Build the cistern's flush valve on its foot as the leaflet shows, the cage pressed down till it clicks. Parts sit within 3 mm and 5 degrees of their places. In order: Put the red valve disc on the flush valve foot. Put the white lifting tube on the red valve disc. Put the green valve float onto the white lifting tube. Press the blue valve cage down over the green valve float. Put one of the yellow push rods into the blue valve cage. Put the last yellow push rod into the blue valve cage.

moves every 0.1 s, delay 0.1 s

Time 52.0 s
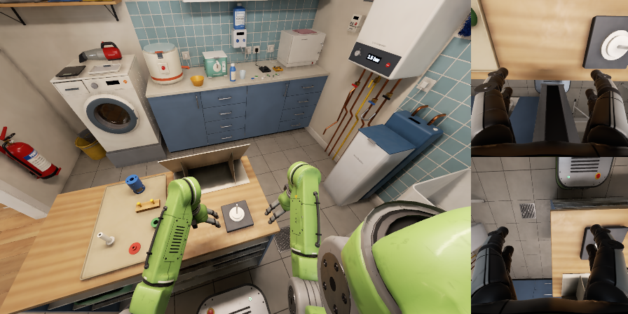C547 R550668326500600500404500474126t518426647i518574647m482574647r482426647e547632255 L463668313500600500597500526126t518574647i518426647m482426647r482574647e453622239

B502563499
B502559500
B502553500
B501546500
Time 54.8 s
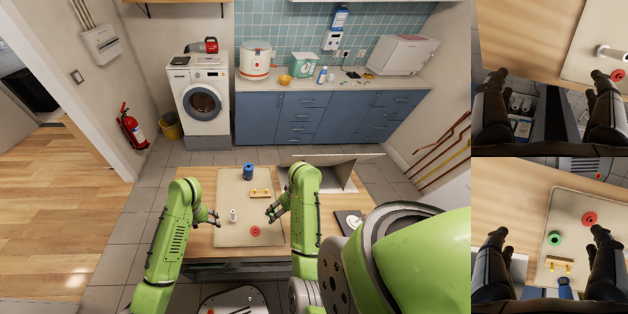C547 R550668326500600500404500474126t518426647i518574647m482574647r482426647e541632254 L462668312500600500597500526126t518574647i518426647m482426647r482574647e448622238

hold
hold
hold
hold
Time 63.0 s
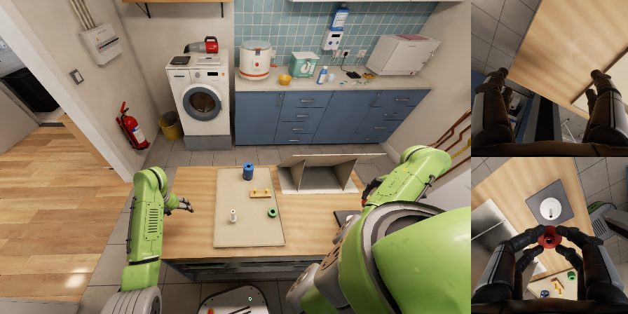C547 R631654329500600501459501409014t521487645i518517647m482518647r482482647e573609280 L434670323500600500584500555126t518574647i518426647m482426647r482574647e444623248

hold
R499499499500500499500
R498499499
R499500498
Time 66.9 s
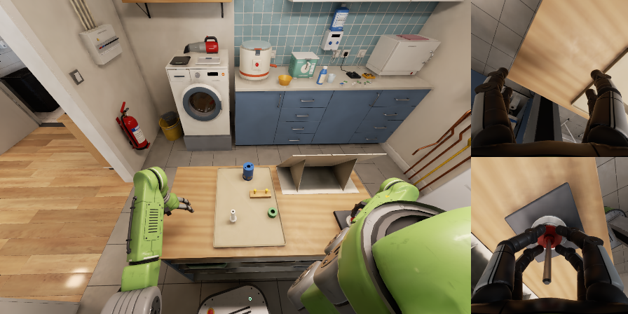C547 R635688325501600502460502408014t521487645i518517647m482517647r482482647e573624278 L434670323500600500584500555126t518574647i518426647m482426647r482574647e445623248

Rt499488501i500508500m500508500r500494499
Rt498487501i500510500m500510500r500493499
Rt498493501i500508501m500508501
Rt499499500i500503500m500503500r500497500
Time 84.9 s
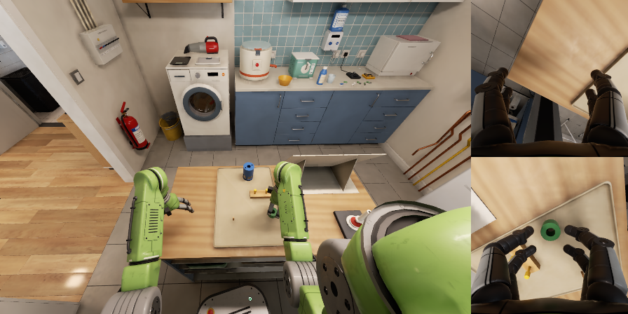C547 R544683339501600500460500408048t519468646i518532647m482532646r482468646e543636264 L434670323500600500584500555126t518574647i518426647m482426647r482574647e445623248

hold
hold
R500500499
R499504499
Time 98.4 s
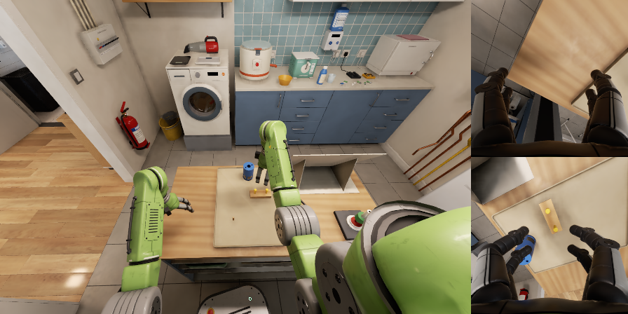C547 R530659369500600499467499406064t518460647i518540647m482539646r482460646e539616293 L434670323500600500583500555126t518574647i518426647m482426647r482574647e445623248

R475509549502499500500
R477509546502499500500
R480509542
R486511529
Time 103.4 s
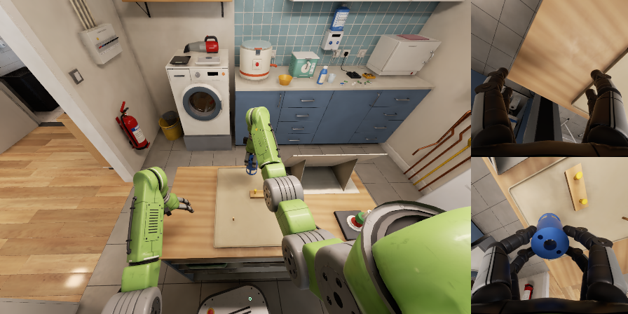C547 R522657388500600501466501406039t519473646i518528645m482529646r482473645e534611312 L435670322500600500584500555126t518574647i518426647m482426647r482574647e445623247

R535501452498505500500
R536502453498505500500
R539501456498505499500
R542500460498506499500e514498465 Le500501501
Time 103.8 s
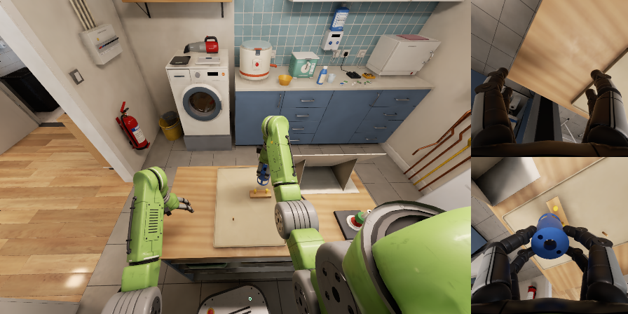C547 R535656370499600502459501409039t519473646i518528645m482529646r482473645e540616295 L434670323500600500584500555126t518574647i518426647m482426647r482574647e445623248

R546498465498506499500
R549496470498506500500
R553494477499505500500
R555491483499505499500
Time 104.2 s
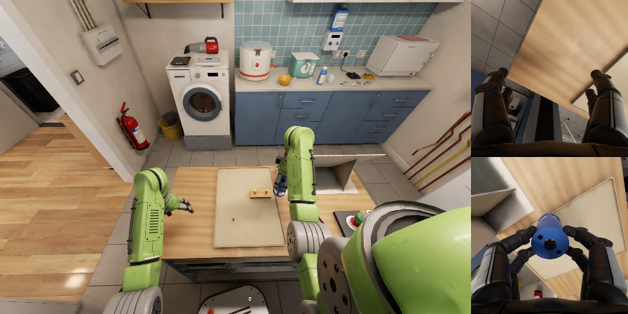C547 R554656356499600501452501412039t519473646i518528645m482529646r482473645e546617282 L434671323500600500584500555126t518574647i518426647m482426647r482574647e445624248

R556489489499505499500
R556488494499505499500
R556488498499505499500
R556487499500505499500
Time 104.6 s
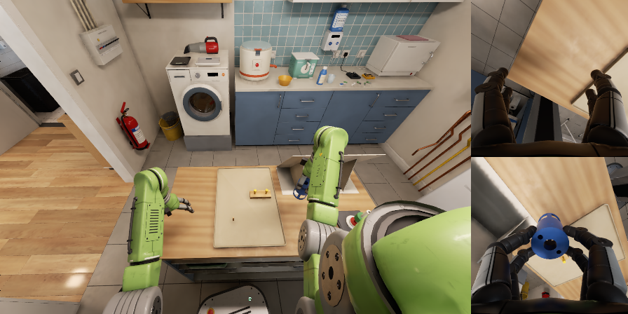C547 R576652351499600501446500416039t519473646i518528645m482529646r482473645e552613281 L434671323500600500584500555126t518574647i518426647m482426647r482574647e445624248

R556486497500505499500
R556486494500505499500
R552488489500505499500i501454476m501453475r501545477
R546489484500505499500i501454476m501453475r501545477
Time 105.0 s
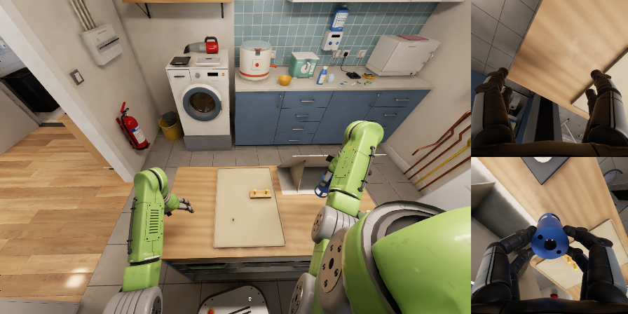C547 R599647350499600500440499420039t519473646i518528645m482529646r482473645e562607287 L434671323500600500584500555126t518574647i518426647m482426647r482574647e445624248

R542490478500504499500i501454476m501453475r501545477
R539490474499504499500i501454476m501453475r501545477
R537491471499504499500i501454476m501453475r501545477
R534492472499503500500i501454476m501453475r501545477
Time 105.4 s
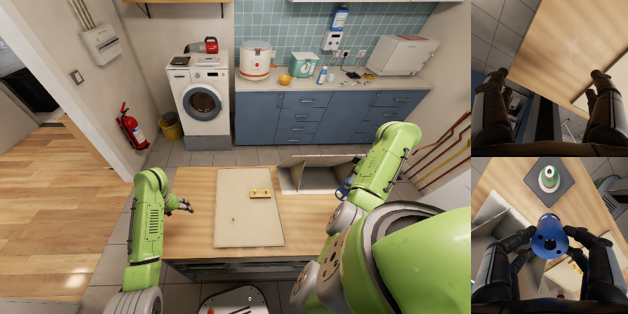C547 R617643343499600499435499424039t519473646i518528645m482529646r482473645e569603287 L434671323500600500584500555126t518574647i518426647m482426647r482574647e444624248

R528493477500503500500i501454476m501452475r501545477
R520494483500502499500i502454476m502452475r502545477
R510497490i502454476m502453475r502545477
R503498496i502454476m502453475r502545477
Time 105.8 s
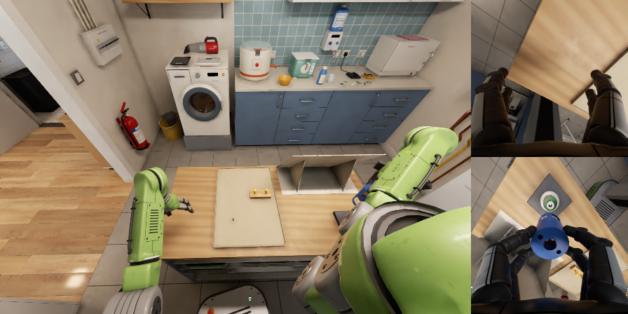C547 R629641333499600499432499426039t519473646i518528645m482529646r482473645e575600284 L434671323500600500584500555126t518574647i518426647m482426647r482574647e444624248

Rt498533485i502454476m502453475r502545477
Ri502454476m502453475r502545477
Rt499533485i502454476m502452475r502545477
Ri502454476m502453475r502545477
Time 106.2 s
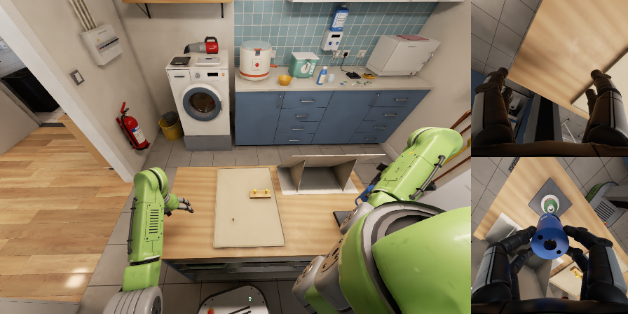C547 R630641333500600499432499426039t519473646i518528645m482529646r482473645e575600284 L434671323500600500584500555126t518574647i518426647m482426647r482574647e445624248

R502500495i502454476m502453475r502545477
R508502489i502454476m502452475r502545477
R512505484501500501500i502454476m502452475r502545477
R513508481i502454476m502452475r502545477
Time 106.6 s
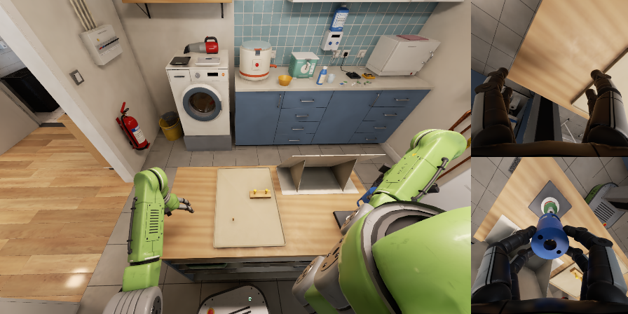C547 R632642330500600499432499426039t519473646i518528645m482529646r482473645e576601283 L434671323500600500584500555126t518574647i518426647m482426647r482574647e445624248

R510514485501500501500i502454476m502452475r502545477
R505522491i502454476m502452475r502545477
R501527496i502454476m502452475r502545477
R499528499i502454476m502452475r502545477
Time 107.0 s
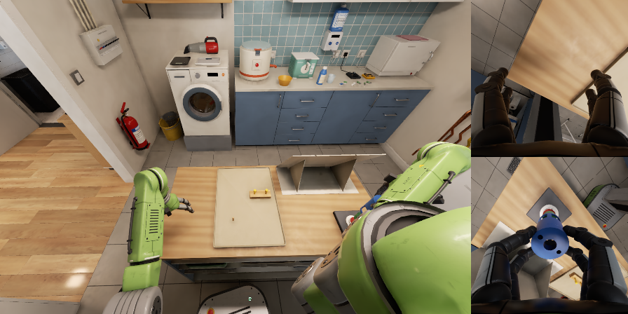C547 R636649326498600500432499426039t519473646i518528645m482529646r482473645e577604281 L434671323500600500584500555126t518574647i518426647m482426647r482574647e444624248

R499527499i502454476m502452475r502545477
R499527499i502454476m502452475r502545477
R499523498i502454476m502452475r502545477
R499517498i502454476m502452474r502545477
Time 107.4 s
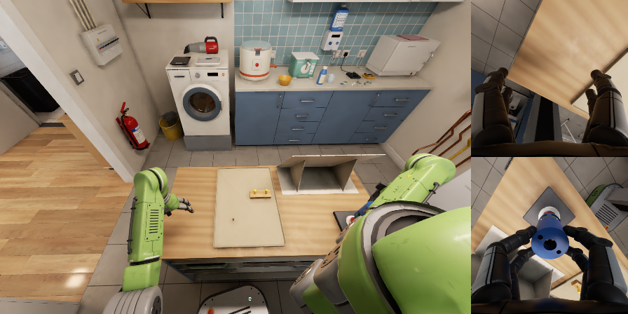C547 R636661326498600499432498426039t519473646i518528645m482529646r482473645e577612280 L434671323500600500584500555126t518574647i518426647m482426647r482574647e444624248

R499510499i502454476m502452474r502545477
R499505499i502454476m502452475r502545477
R499502499i502454476m502452475r502545477
R500501499i502454476m502452474r502545477
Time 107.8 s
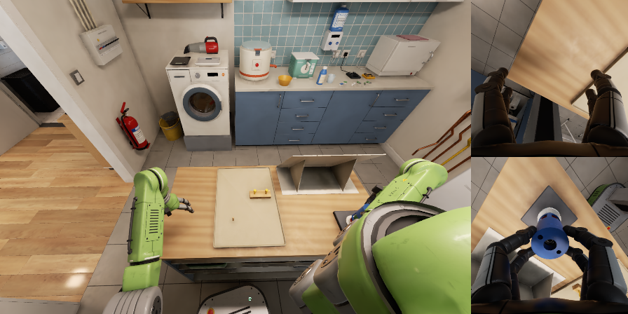C547 R636665326498600500432499426039t519473646i518528645m482529646r482473645e576615280 L434671323500600500584500555126t518574647i518426647m482426647r482574647e444624248

R500502499i502454476m502452474r502545477
R500502499i502454476m502452474r502545477
R499502498i502454476m502452474r502545477
Ri502454476m502452474r502545477
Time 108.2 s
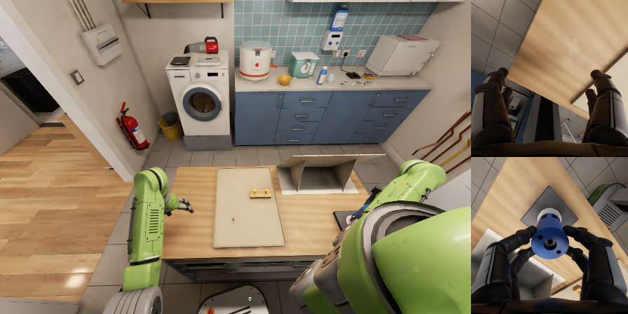C547 R636666326498600500432499426039t519473646i518528645m482529646r482473645e576616280 L434671323500600500584500555126t518574647i518426647m482426647r482574647e444624248

Ri502454476m502452474r502545477
R499499499i502454476m502452474r502545477
Ri502454476m502452474r503545477
Ri503454476m502452474r503545477
Ri503454476m503452474r503545477
R499499499i503454476m503452474r503545477
Ri503454476m503452474r503545477
Ri503454476m503452474r503545477
Ri503454476m503452474r503545477
Ri503454476m503452474r503545477
R499500499i503454476m503452474r503545477
R499507499i503454476m503452474r503545477
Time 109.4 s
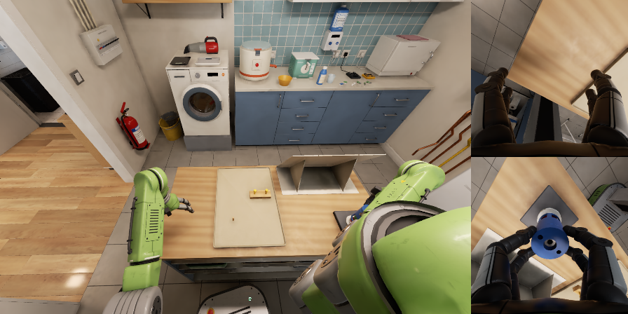C547 R636667326499600500432499426039t519473646i518528645m482529646r482473645e576616280 L434671323500600500584500555126t518574647i518426647m482426647r482574647e444624248

R499513499i503454476m503452474r503545477
R499515499i503454476m503452474r503545477
R500512499i503454476m503452474r503545477
R499510498i503454476m503452474r503545477
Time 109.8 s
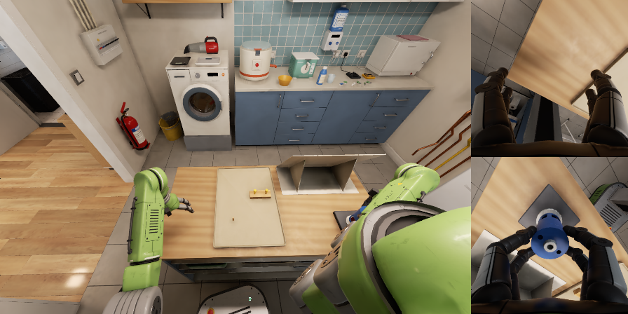C547 R636671326498600500432499426039t519473646i518528645m482529646r482473645e576618280 L434671323500600500584500555126t518574647i518426647m482426647r482574647e444624248

R499510498i503454476m503452474r503545477
R499511498i503454476m503453475r503545477
R499514499i503454477m503453475r503545477
R499514499i503454477m503453475r503545477
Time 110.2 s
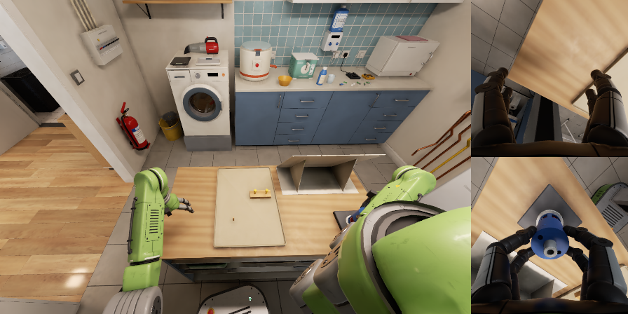C547 R637673327499600500432500426039t519473646i518528645m482529646r482473645e577620281 L434671323500600500584500555126t518574647i518426647m482426647r482574647e445624249

R499513499
R499508499
R499504499
R499499499
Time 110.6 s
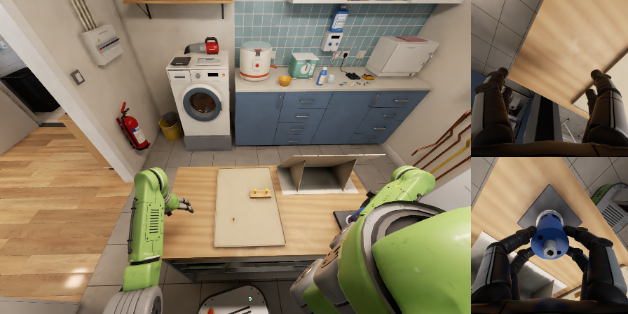C547 R637673327499600500432500426039t519473646i518528645m482529646r482473645e577620281 L435671323500600500584500555126t518574647i518426647m482426647r482574647e445624249

R499494499
R499493499
hold
hold
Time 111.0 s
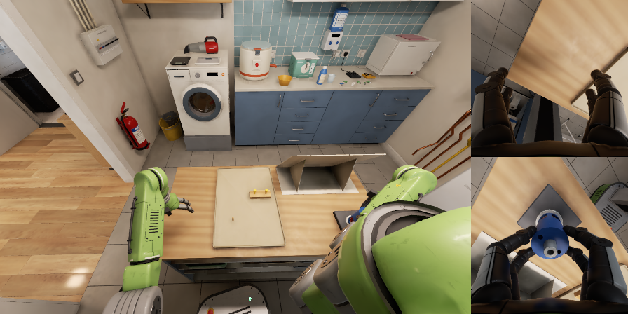C547 R635673326498600499432498426039t519473646i518528645m482529646r482473645e575619280 L434671323499600500584501555126t518574647i518426647m482426647r482574647e444624248

Rt499526490i500464485m500462484r500536485
Rt500509498i500487497m500486497r500513497
Rt500499500i500500501m500501500r500500501
Rt500499500i500501500r500499500
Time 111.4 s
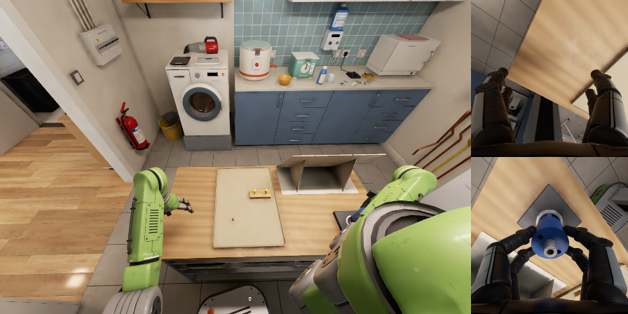C547 R635673325498600500432499426040t519473646i518529646m482529646r482472646e575619279 L434671323499600500584500555126t518574647i518426647m482426647r482574647e444624248

Rt500499499i500501499m500501499r500499499
Rt500498499i500500499m500500499r500498499
Rt500495500i500504500m500504500r500494500
Rt499493500i500505500m500505500r500494500
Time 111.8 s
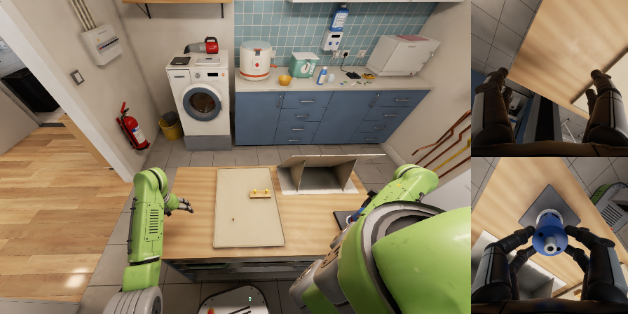C547 R636671326499600500432499426046t519470646i518532646m482532646r482470646e576619280 L434671323500600500584500555126t518574647i518426647m482426647r482574647e445624248

Rt499495501i500505501m500503501
Ri500502500m500501500r500498500
R499498498
R499488498
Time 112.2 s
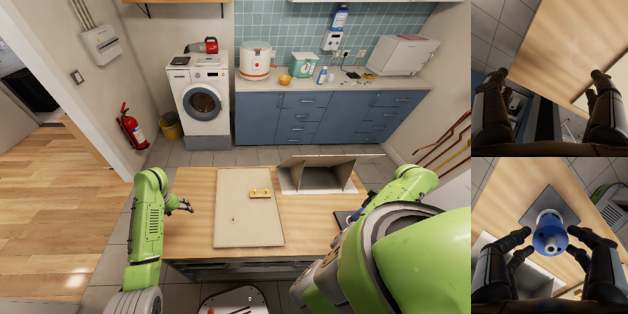C547 R636672326499600500432499426057t518464646i518536647m482536647r482465646e575619280 L434671323500600500584500555126t518574647i518426647m482426647r482574647e444624248

R498477499
R493465501
R483461504
R467474510
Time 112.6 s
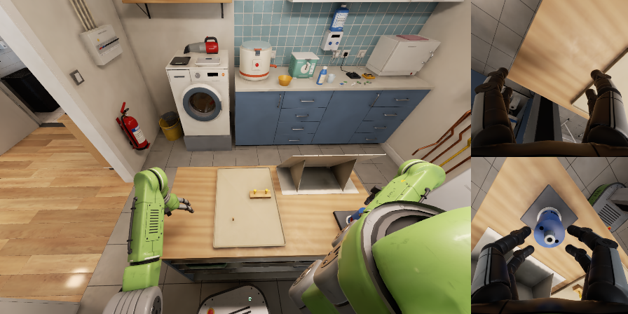C547 R635664326499600500432499426056t518464647i518536646m482536646r482465646e575615280 L434671323500600500584500555126t518574647i518426647m482426647r482574647e444624248

R453494516499499501500
R446506518
R444509519500499501500
R445509518500499500500
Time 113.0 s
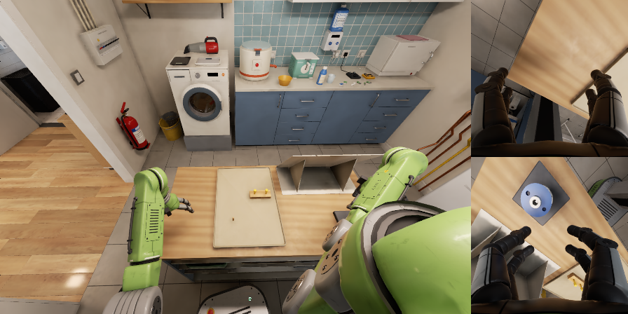C547 R618658332499600499433499426056t518464647i518536646m482536646r482465646e567614279 L434671323500600500584500555126t518574647i518426647m482426647r482574647e445624248

R445509518
R446509518500499501500
R445509518501499501500
R445509518501499501500
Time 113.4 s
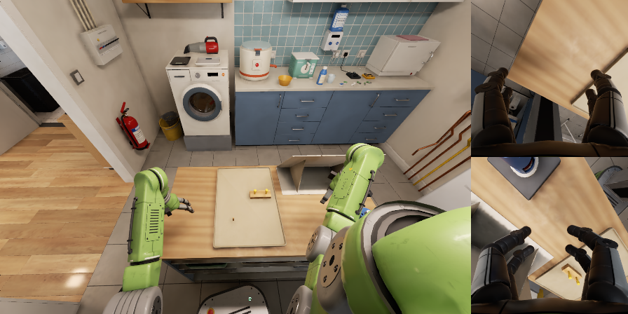C547 R596662340500600499434499425056t518464647i518536646m482536646r482465646e557619278 L434671323500600500584500555126t518574647i518426647m482426647r482574647e445624248

R445509519
R445509519500499501500
R446508518500498500500
R446508518
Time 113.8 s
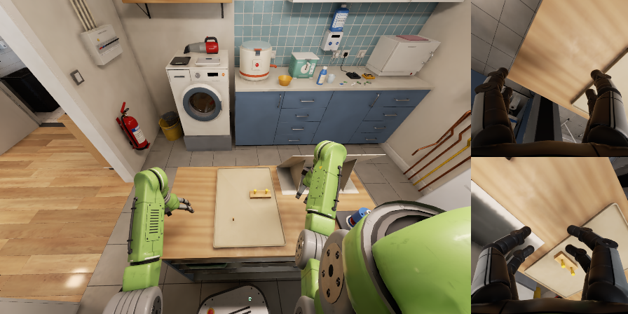C547 R574666348500600500435499424056t518464647i518536646m482536646r482465646e550623278 L434671323500600500584500555126t518574647i518426647m482426647r482574647e445624248

R446508518
R446508519501499501500
R446508519
R446508519
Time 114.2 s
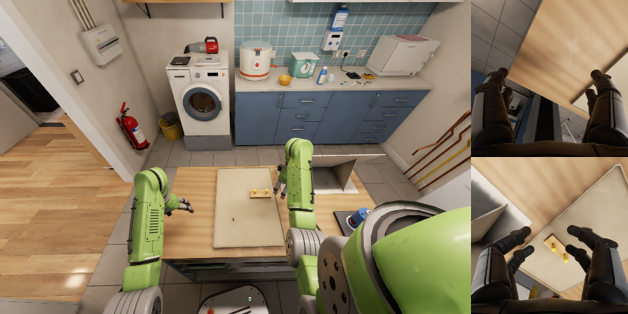C547 R552670356500600499436500423056t518464647i518536646m482536646r482465646e545626282 L434671323500600500584500555126t518574647i518426647m482426647r482574647e445624248

R446508518501499501500
R449508518
R454508516501499500500
R467511511
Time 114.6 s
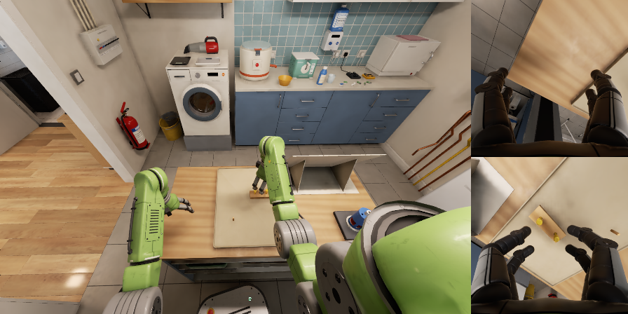C547 R530673364500600499437500422056t518464647i518536646m482536646r482465646e539628289 L434671323500600500584500555126t518574647i518426647m482426647r482574647e445624248

R482514506
R494510502
hold
hold
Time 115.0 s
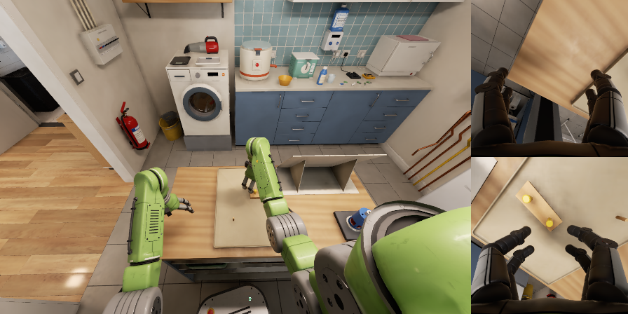C547 R521678367501600500437500422056t518464647i518536646m482536646r482465646e536629293 L434671323500600500584500555126t518574647i518426647m482426647r482574647e445624248

hold
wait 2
R500500499
R501500499
hold
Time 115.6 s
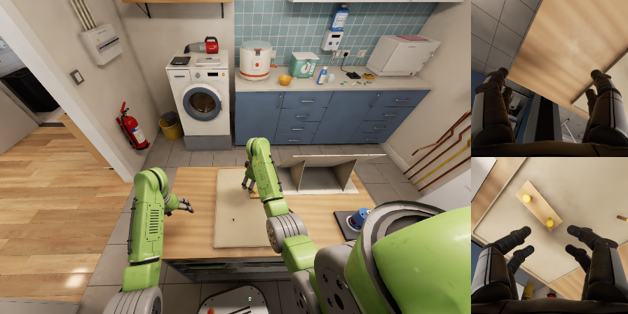C547 R521678368500600500438500422056t518464647i518536646m482536646r482465646e535629293 L434671323500600500584500555126t518574647i518426647m482426647r482574647e445624248

hold
hold
R499506498t500506500i500495500m500495500r500505500
R498513498t500511500i500489500m500489500r500511500
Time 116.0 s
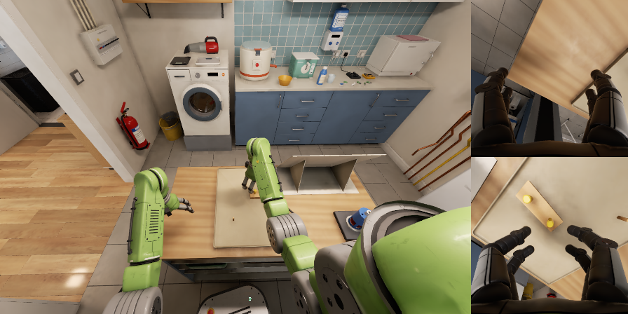C547 R521679368500600500438500422056t518464647i518536646m482535646r482465646e535629293 L434671323500600500584500555126t518574647i518426647m482426647r482574647e445624248

R499517498t500512500i500489500m500488500r500511500
R499516499t500507500m500493500
R500514499t500509498i500488497m500488497r500512497
R500511499t500502500i500499500m500499500r500501500
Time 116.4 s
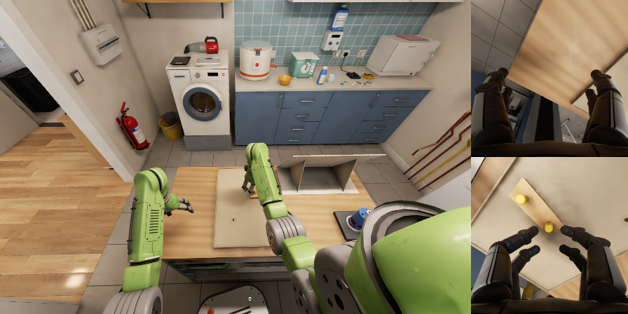C547 R520686367500600500438500422032t518476647i518525646m482524646r482476646e535632292 L434671323500600500584500555126t518574647i518426647m482426647r482574647e445624248

Rt500502500i500498500m500498500r500501500
R500501499t500513496i500483495m500482494r500517495
Rt500500501i500500501m500500501r500500501
Rt500496501i500503502
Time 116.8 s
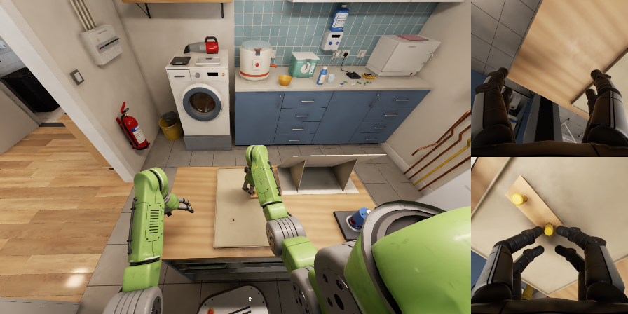C547 R520688367500600500438500422012t518486644i518514644m482512643r482487643e535633292 L434671323500600500584500555126t518574647i518426647m482426647r482574647e445624248

Rt500492502i500508503
Rt500501500i500500501m500500501r500500501
Rt500505500i500496500m500495500r500504500
Ri500495500r500504500
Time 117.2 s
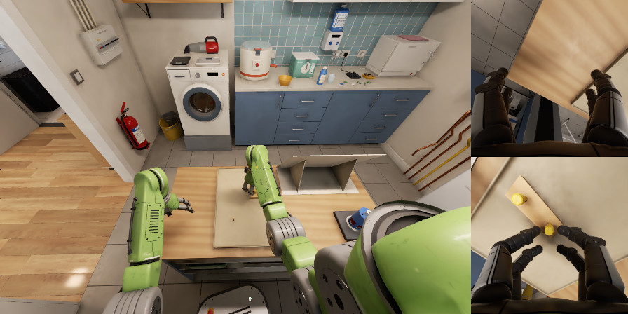C547 R520688367500600500438500422023t518480646i518520647m482519647r482481646e535633292 L434671323500600500584500555126t518574647i518426647m482426647r482574647e445624248

Rt500504500i500495500m500495500r500504500
Rt500504500i500495500m500495500r500504500
Rt500504500i500495500m500495500r500504500
Rt500505500i500495500m500495500r500504500
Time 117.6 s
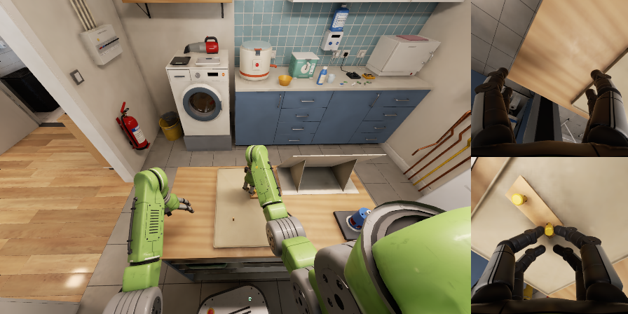C547 R520688367500600500438500422012t518486647i518514647m482512647r482486646e535633292 L434671323500600500584500555126t518574647i518426647m482426647r482574647e445624248

Rt500499500i500500499m500495500r500504500
Ri500500499m500495500r500504500
Rm500495500r500504500
Rr500504500
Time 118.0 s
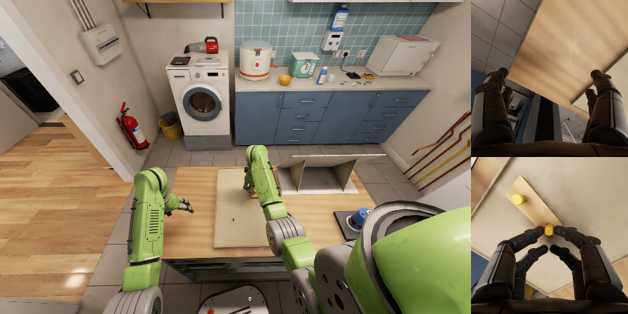C547 R520688367500600500438500422013t518485647i518514647m482507647r482490646e535633292 L434671323500600500584500555126t518574647i518426647m482426647r482574647e445624248

Rr500505500
Rt500504499i500495499m500495498r500504499
Rt500511496i500486494m500485492r500513493
Rt500516493i500478490m500477487r500521488
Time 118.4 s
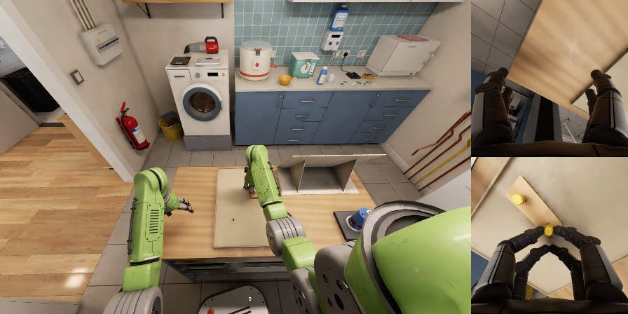C547 R520688367500600500438500422011t518486647i518513646m482505647r482493647e535633292 L434671323500600500584500555126t518574647i518426647m482426647r482574647e445624248

Rt500517492i500476488m500475485r500523486
Rr500523487
Rm500476486
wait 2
R500489499
R501478498
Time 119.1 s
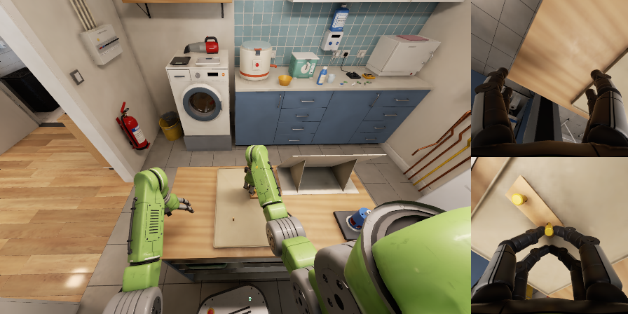C547 R520688367500600500438500422008t518488646i518512646m482504646r482494646e535633292 L434671323500600500584500555126t518574647i518426647m482426647r482574647e445624248

R504465497
R510459495500499500500
R524464491500498500500
R539476486499497500500
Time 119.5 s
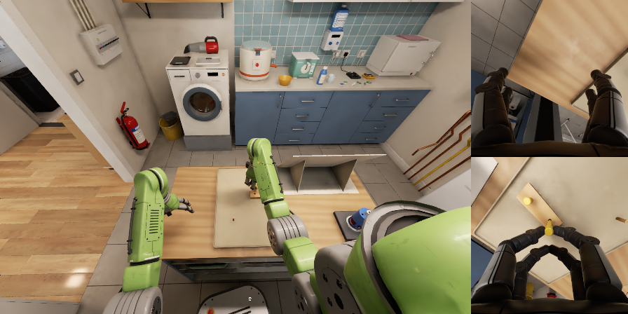C547 R522676366500600501438501422008t518488646i518512646m482504646r482494646e536629291 L434671323500600500584500555126t518574647i518426647m482426647r482574647e445624248

R549485483499497500500
R552488482499497500500
R552490481499497499500
R552490481499497499500
